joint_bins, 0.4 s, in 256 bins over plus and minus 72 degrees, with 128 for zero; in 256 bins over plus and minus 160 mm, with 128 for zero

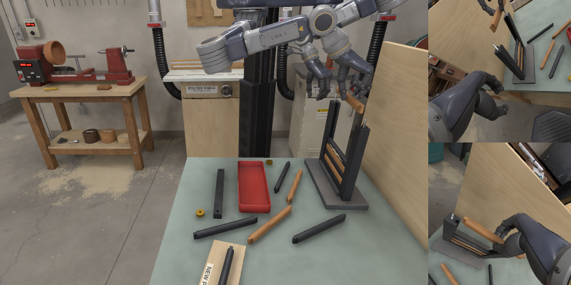R joints 52 80 -75 99 89 -70 -11, 492 -137 334, 1 0 -100, 57 83 0, 12, tips 15 34 125, 24 61 125, 6 60 126, -10 41 57, -22 42 51. L joints -14 106 -115 132 65 -92 149, 253 3 248, -1 0 -100, -100 0 1, 33, tips 15 -23 124, 23 -71 125, 6 -70 125, -10 -41 66, -22 -39 59. Torso joints 691. Base. Camera 944 -838 578, -78 42 -47, 48 87 -3

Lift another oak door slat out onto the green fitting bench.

143 123 127 120 127 128 118 0 128 128 128 128 128 128 128 128 128 128 130 127 128 128 128 128 128 128 128 128 128 128 89 128 128 128 128 128 128 128 128 128 128 128 128 128 128 128 128 128 128 128
